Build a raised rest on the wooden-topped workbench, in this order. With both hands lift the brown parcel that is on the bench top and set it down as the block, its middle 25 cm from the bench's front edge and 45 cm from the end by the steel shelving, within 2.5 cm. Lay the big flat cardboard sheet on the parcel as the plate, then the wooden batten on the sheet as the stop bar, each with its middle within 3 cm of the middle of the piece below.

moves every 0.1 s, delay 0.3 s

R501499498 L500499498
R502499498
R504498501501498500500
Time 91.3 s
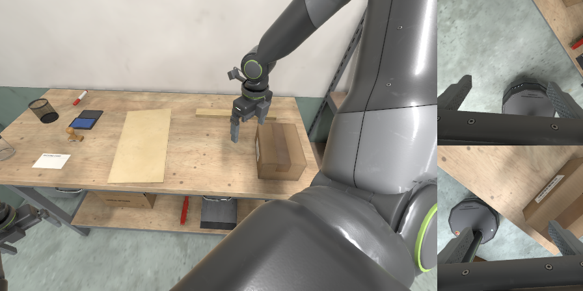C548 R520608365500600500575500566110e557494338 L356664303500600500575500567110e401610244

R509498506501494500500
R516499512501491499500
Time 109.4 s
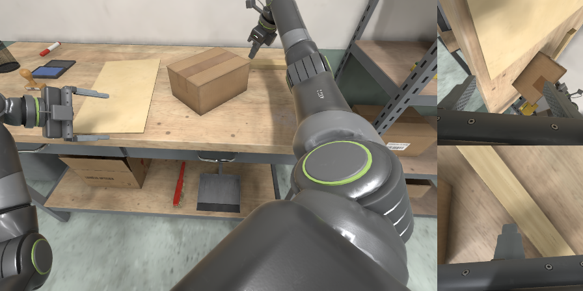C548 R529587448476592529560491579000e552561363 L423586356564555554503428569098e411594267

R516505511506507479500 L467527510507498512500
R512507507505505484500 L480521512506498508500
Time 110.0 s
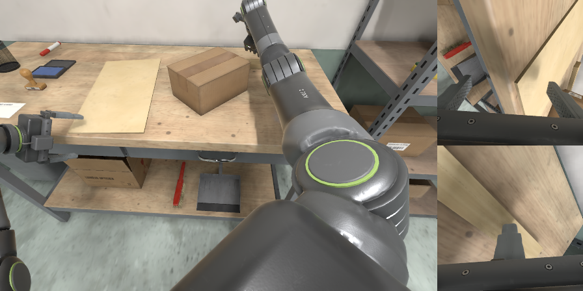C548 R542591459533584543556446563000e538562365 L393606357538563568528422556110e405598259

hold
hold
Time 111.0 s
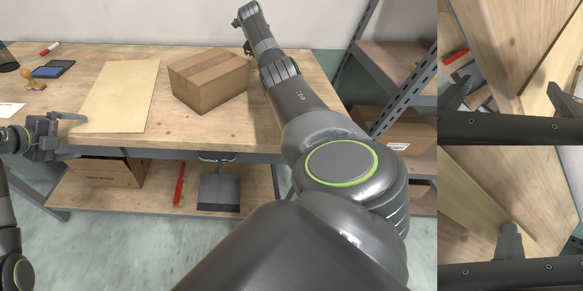C548 R542593460537582544554443562000e537564365 L393609360536563569529422556110e406598260

R501499497500501500500 L500500498
R503501497500501499500 L498502499
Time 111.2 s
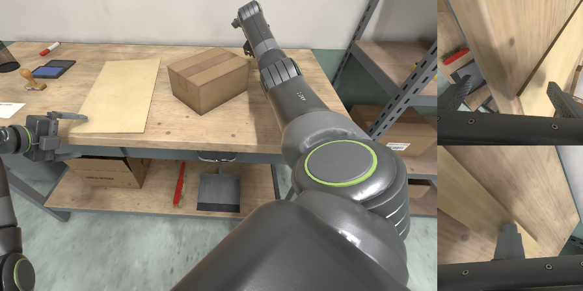C548 R542593459537582544554443562000e537564365 L393608360536563569529422556110e406598260

R505503498501501499500 L496504499501500499500
R506503498501502499500 L495504500
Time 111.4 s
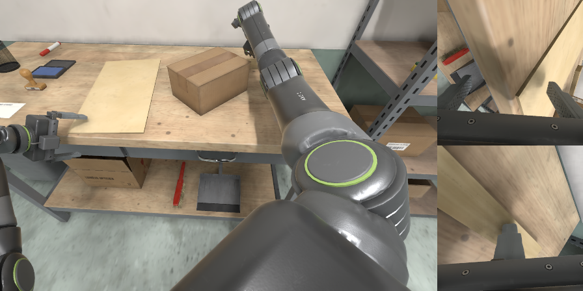C548 R542593459537582544554443562000e537564365 L393608360536563569529422556110e406598261

R507501497 L495504499501499500500
R504500497500501499500 L497503499
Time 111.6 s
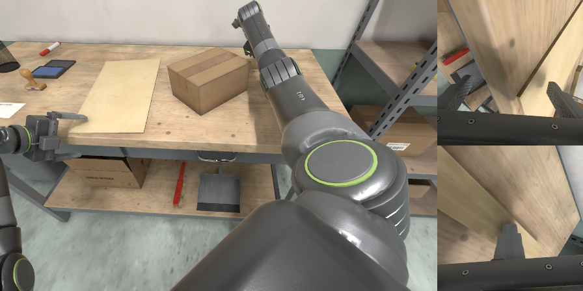C548 R543594459538582543554442561000e537564365 L392609360536563569529422556110e406598261

R502501496 L500503499501500500500
L501504499
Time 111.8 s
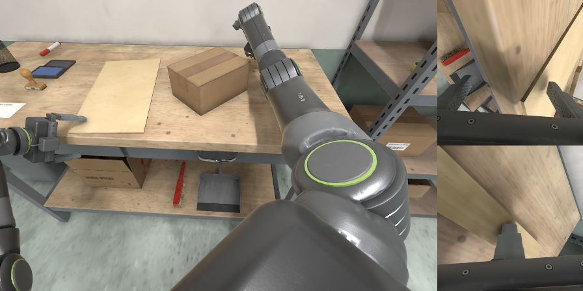C548 R544595459539581543555442560000e537565364 L391610360537562569528422555110e405597260

R501502497 L500505498
R504503497 L500505495
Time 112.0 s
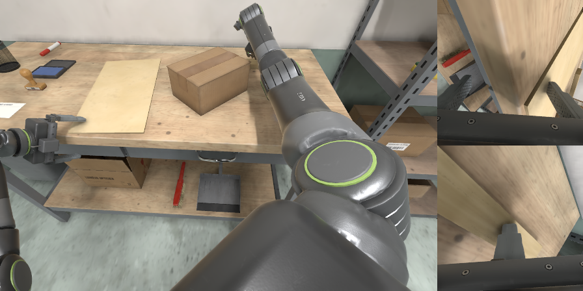C548 R545595460540581543555441560000e538565365 L390611361536562570528421555110e405598260

R510503497 L498505491
R518504496 L496505486
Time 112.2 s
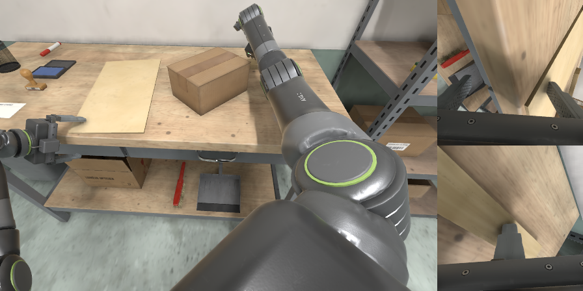C548 R545595460540581543555441559000e538565365 L390611361536561571528420554110e405598260

R525504496 L495506481
R529505496 L494507478
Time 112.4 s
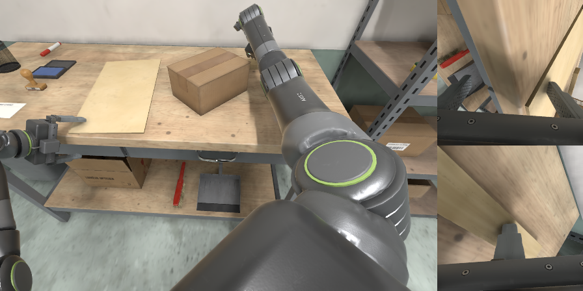C548 R545595460540581544555441559000e538565365 L390611361536560571528420553110e405598260

R532505495 L492507477
R533506495 L492508477
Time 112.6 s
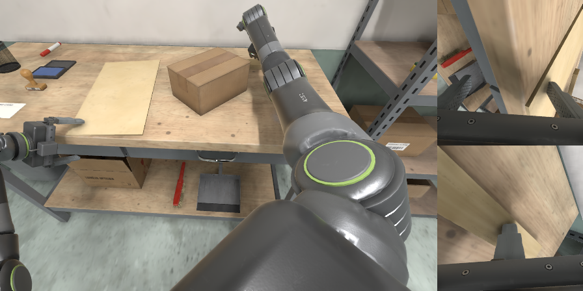C548 R550595459540581544555441559000e541566365 L390611358536560571528420553110e404600258

R534506496 L494508479
R534506495 L495508484
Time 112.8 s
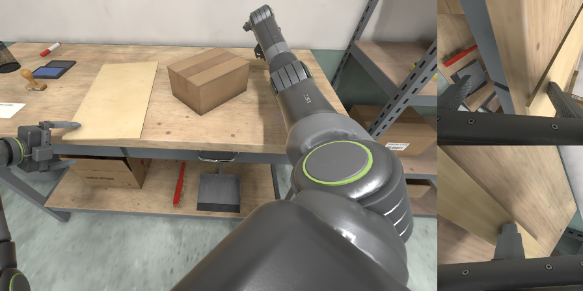C548 R555595459540581544555441559000e545566364 L388611354536559572528420553110e404603255

R534507495 L497508489
R534507495 L498507493
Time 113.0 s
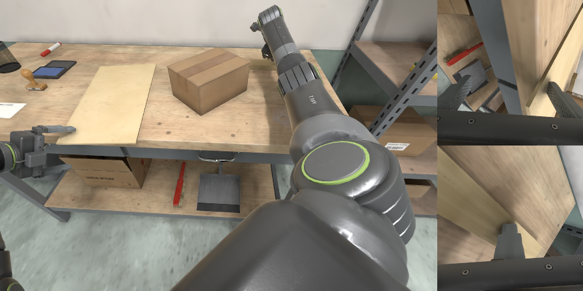C548 R562595459540580544554441559000e550566364 L387611350536559572528419552110e403605252

R534507494
R535507493499501500500
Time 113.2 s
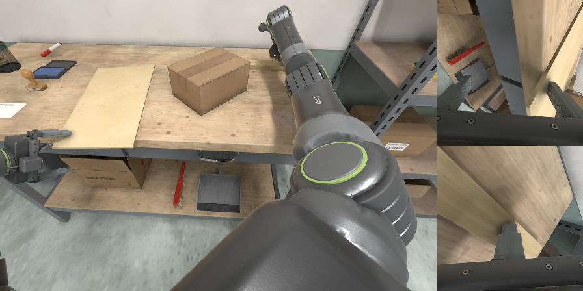C548 R570595458540580544555441559000e555566363 L386612347537559572528419552110e402607250

R534507491499502500500 L499506497
R533507489499502500500
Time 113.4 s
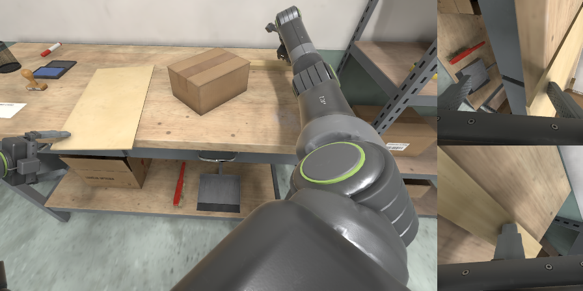C548 R576595458540580544555441559000e559565362 L386612346537559572527419552110e402607250

R531507486499503500500
R527507480499504500500 L499505497
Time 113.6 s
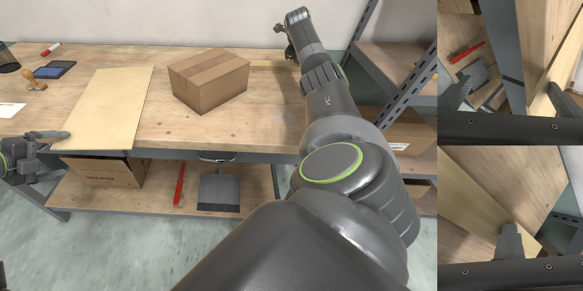C548 R582595457540580544555440559000e563565361 L386611346537559572528419552110e402607249

R522506475498505500500
R515505471498507500500
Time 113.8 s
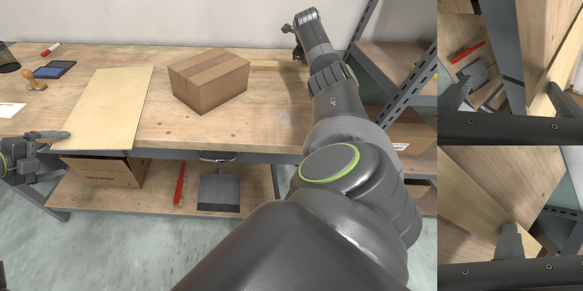C548 R589595456540580544555440558000e568564359 L386611346537559572528419552110e402607249

R508504468499508501500 L499505498
R502504466499508501500
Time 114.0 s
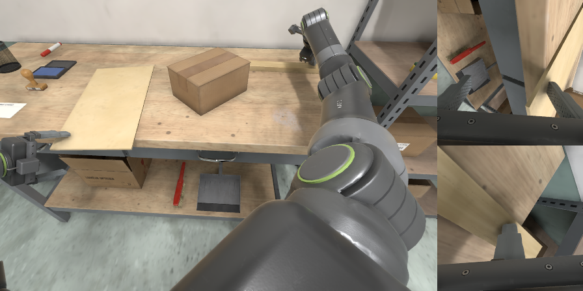C548 R596595451542580543557440556000e574565356 L386611346537559572528419552110e402607249

R498503465498508500500
R495502467498508500500
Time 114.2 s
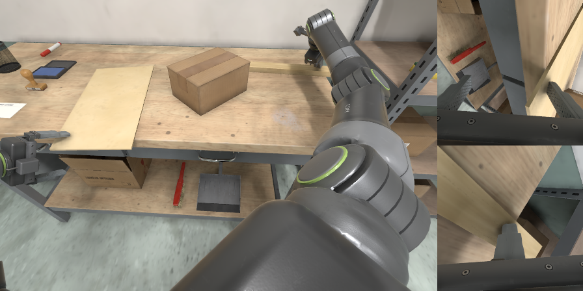C548 R600595446544580541559440554000e581564351 L386611346537559572528420553110e401607249

R495502472499507501500 L499504498
R495502479499505501500 L499505498
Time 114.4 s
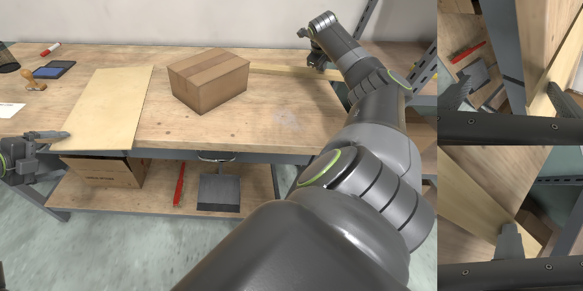C548 R600595439546580538563440550000e589562347 L385611346537560572528420553110e401607249

R497502485
R498502492499501501500
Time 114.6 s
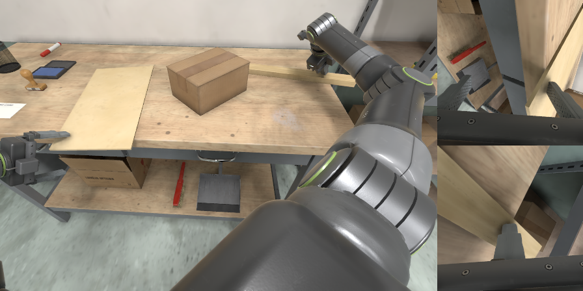C548 R599595432549580535565440547000e594558343 L385611346537560572528420553110e401607249

R499502496
hold
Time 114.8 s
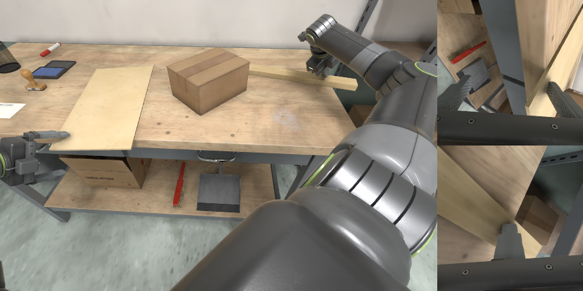C548 R598595428550580533567440544000e596555341 L385611346537560571528420553110e401607249

hold
R499499498 L499503498
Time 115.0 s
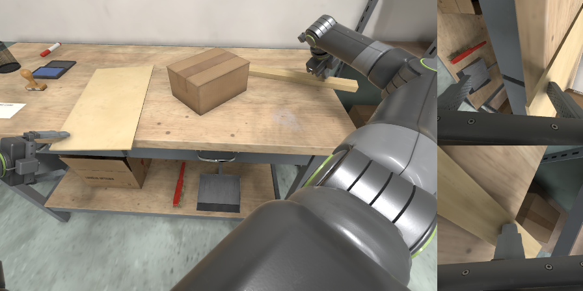C548 R598595426550580533568441544000e597553340 L385611346537560571528420553110e401607249

R498495498 L499501498
R494490500499497503500 L500497498500500499500
R489487502499493506540 L500492499503500498460
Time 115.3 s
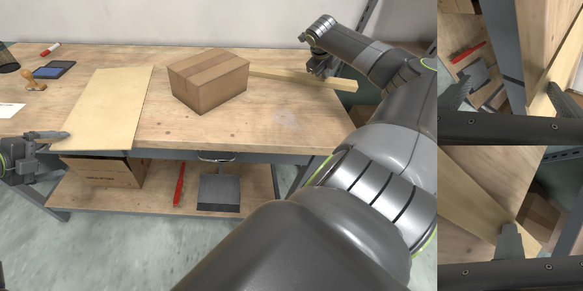C548 R598595426550581532568441544000e597553340 L385611346537560571528420553110e401607249

R482488504499488510540 L502488501509500495460
R476491506499483514540 L504487503515500492460
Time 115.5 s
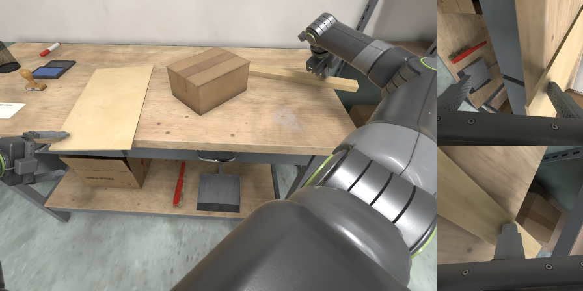C548 R597594426549581532568442544000e597553340 L385611345537560571528420553110e401606249

R470494508498481517540 L504486504521500490500
R467496508498480519540 L504486504524500488500
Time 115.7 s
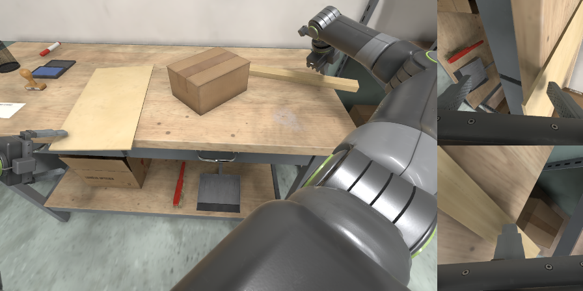C548 R595592427544583533568445548000e597550339 L385610345538558572527418551110e401606248

R465498509498479519540 L504488504524500487460
R465498508499479518540 L503489503521500489460
